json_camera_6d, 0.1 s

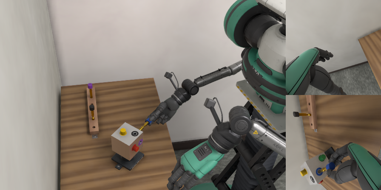R 31 105 1580, -61 53 -59, -39 44 81, 13, tips 16 32 124, 23 62 125, 6 59 125, -10 43 56, -22 42 51. L 127 222 1005, 0 74 67, 92 -27 30, 96, tips 15 12 123, 21 -106 124, 4 -106 125, -13 -107 122, -28 -104 102. Base. Camera 2076, 1 -75 -67
{"right": {"position": [0.031, 0.105, 1.580], "rotation": [-0.690, -0.722, 0.059, -0.393, 0.442, 0.806], "gripper": 0.013, "thumb": [0.016, 0.032, 0.124], "index": [0.023, 0.062, 0.125], "middle": [0.006, 0.059, 0.125], "ring": [-0.010, 0.043, 0.056], "little": [-0.022, 0.042, 0.051]}, "left": {"position": [0.127, 0.222, 1.005], "rotation": [-0.399, -0.618, 0.678, 0.917, -0.265, 0.298], "gripper": 0.096, "thumb": [0.015, 0.012, 0.123], "index": [0.021, -0.106, 0.124], "middle": [0.004, -0.106, 0.125], "ring": [-0.013, -0.107, 0.122], "little": [-0.028, -0.104, 0.102]}, "base": [0.000, 0.000, 0.000]}

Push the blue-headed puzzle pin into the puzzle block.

{"right": {"position": [0.019, 0.117, 1.567], "rotation": [-0.690, -0.721, 0.060, -0.394, 0.444, 0.805], "gripper": 0.000, "thumb": [0.018, 0.051, 0.118], "index": [0.022, 0.052, 0.122], "middle": [0.005, 0.050, 0.121], "ring": [-0.010, 0.043, 0.056], "little": [-0.022, 0.041, 0.051]}, "left": {"position": [0.127, 0.222, 1.005], "rotation": [-0.398, -0.618, 0.678, 0.917, -0.266, 0.297], "gripper": 0.096, "thumb": [0.015, 0.012, 0.123], "index": [0.021, -0.106, 0.124], "middle": [0.004, -0.106, 0.125], "ring": [-0.013, -0.107, 0.122], "little": [-0.028, -0.104, 0.102]}, "base": [0.000, 0.000, 0.000]}
